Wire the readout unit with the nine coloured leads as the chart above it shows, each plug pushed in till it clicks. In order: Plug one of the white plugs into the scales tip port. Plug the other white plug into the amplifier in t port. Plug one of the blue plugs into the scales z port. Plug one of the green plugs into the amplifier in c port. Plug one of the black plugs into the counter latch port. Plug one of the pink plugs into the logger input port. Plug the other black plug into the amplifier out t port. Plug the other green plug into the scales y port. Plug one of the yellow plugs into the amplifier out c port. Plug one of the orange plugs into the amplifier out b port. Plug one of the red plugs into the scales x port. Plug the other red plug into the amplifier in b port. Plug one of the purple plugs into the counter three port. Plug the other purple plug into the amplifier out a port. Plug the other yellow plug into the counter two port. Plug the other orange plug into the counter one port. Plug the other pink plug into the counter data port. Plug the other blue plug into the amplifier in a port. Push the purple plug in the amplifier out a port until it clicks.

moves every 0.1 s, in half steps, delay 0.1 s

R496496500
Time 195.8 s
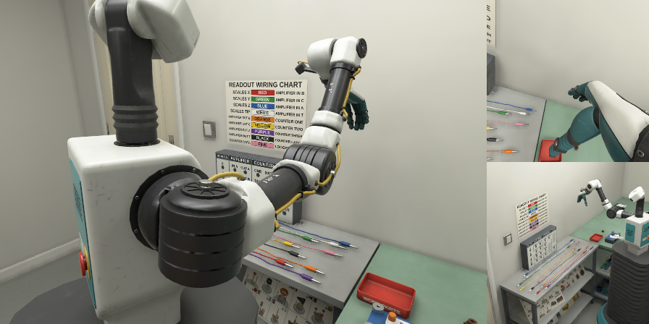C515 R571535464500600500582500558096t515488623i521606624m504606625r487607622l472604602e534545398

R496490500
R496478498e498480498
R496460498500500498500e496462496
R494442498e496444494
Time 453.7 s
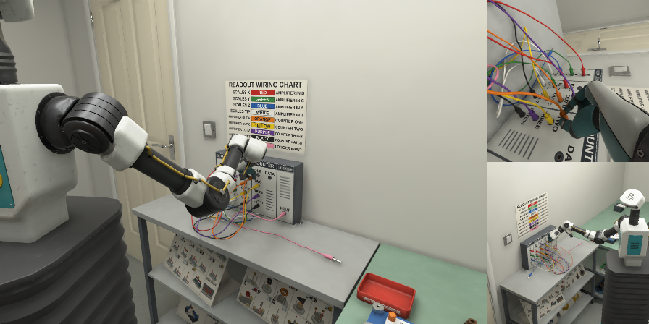C515 R506599544539574555418500558002t515535624i516559626m507545563r490543556l478542551e474576435

hold
hold
R500496502500502500500t501511497i502488496
R500496504t501512496i502487495
R503496508t501513496
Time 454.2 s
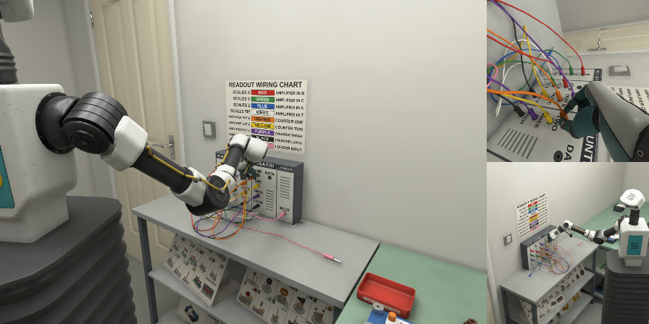C515 R507599545539574555419500558002t515535624i516559626m507545563r490543556l478542551e474575436

R505496508
R507494510t501514495i502486495m500500499
R507496510t500517494i502483494
R509496511t501520492i503481492
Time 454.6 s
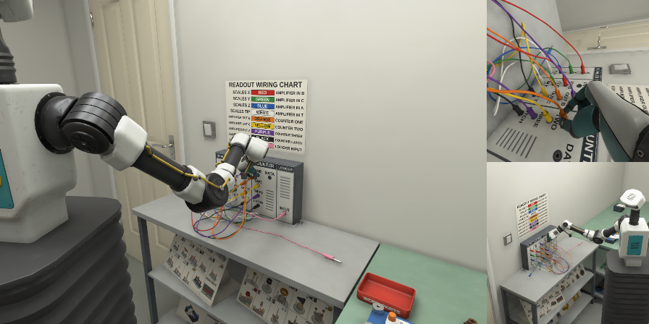C515 R508599546539574554419500558002t516535624i516558625m507545563r490543556l478542551e473574439

R509496511t501522491i504478490
R509494511t502525490i505475489
R511494513t501527488i504473487
R515496519
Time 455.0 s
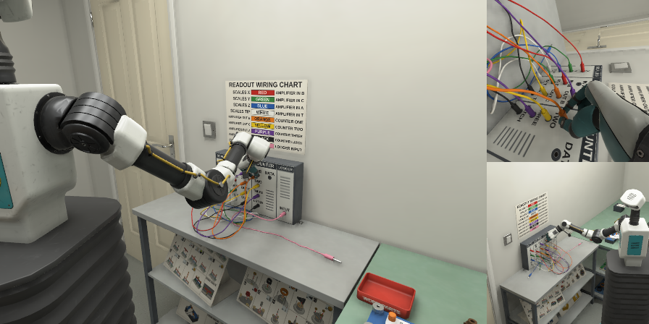C515 R509599547539575554419500558001t517536624i518558625m507545562r490543556l478542551e473572441

R520496523
R515496519t500526489
R509496511
Rt501526489
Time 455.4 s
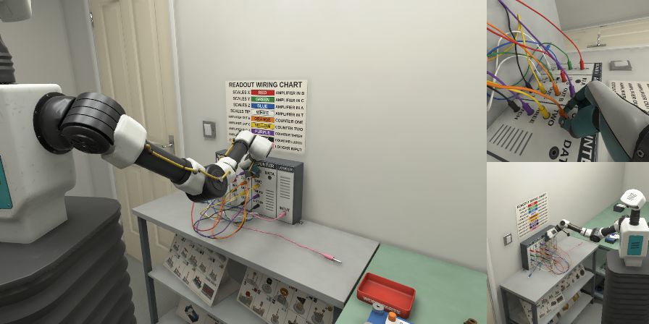C515 R511599550538575554419500558000t517536624i517558625m507545562r490543556l478542551e473569444

hold
hold
R500496502
R496498494
R496498494
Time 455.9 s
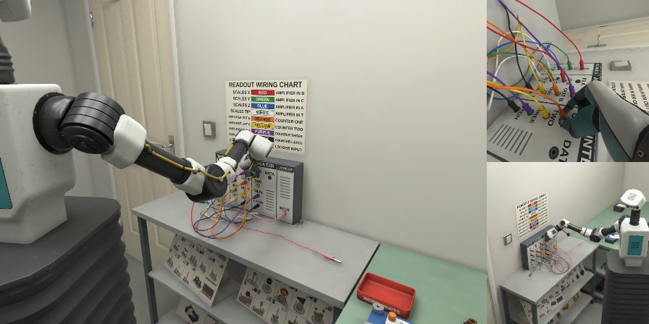C515 R511599550539575554419500558000t517536624i517558625m507545562r490543556l478542551e473570444

R496496496
hold
hold
R496496496t502514495i502486494
Rt501500500i500500501
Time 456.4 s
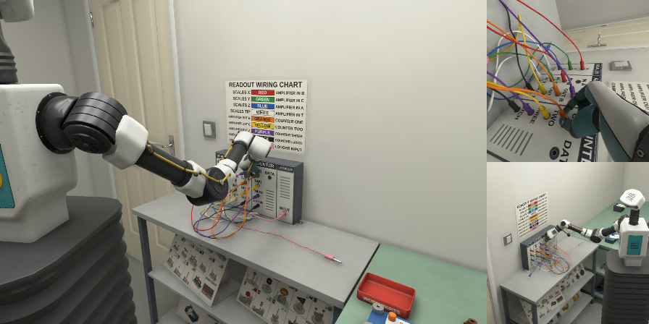C515 R510599549539574554419500558000t516536624i517558625m507545562r490543556l478542551e473571443

R496494496t500498500i500502500
R496492494t500496500i500504500
R491484491t500494500i499505499m500500502r500499502l500499501
R487474485i499505499m500499507r500498504l500499504
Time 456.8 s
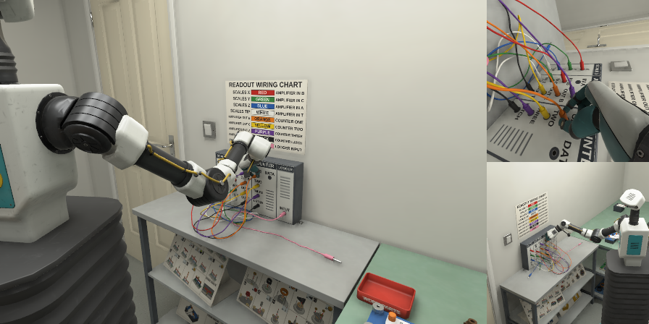C515 R510599549539574555419500558005t516533624i517561626m507545562r490543556l478542551e473571442

R478460471i499503500m500498508r500499503l500499503
R475448458500504498500t499499500i499501500m499499507r500499507l501498503
R482448439500512498500m499500505r500499505l501499504
R497454426500524500500m500500502r500499505l501499504
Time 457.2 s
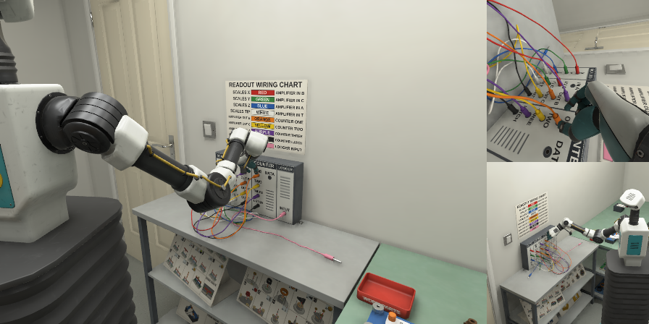C515 R507592544540574554419500559011t516528624i516566625m507543570r490541561l478540555e475574436

R525472418500538502500m500500502
R551488419500548500500m500500502l500500502
R567500420500556500500
R573502421502560500500
